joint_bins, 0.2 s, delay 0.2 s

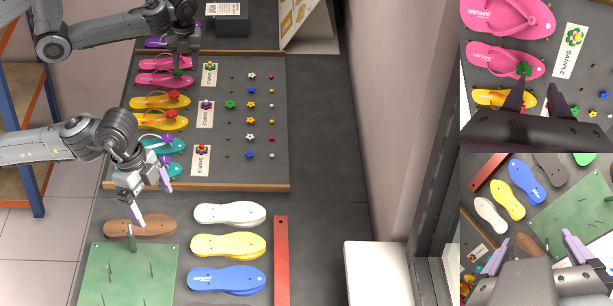R joints 18 -6 -16 97 0 -101 17, 544 -89 1004, 23 8 -97, 1 -100 -8, 94. L joints -10 -6 43 113 16 -102 -121, 248 493 888, 0 0 -100, 88 47 0, 43. Torso joints 548. Base. Camera 1195 -847 2080, -37 62 -69, 87 50 -1

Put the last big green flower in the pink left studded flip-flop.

128 128 128 128 128 128 128 255 142 137 114 105 125 135 144 116 128 128 128 128
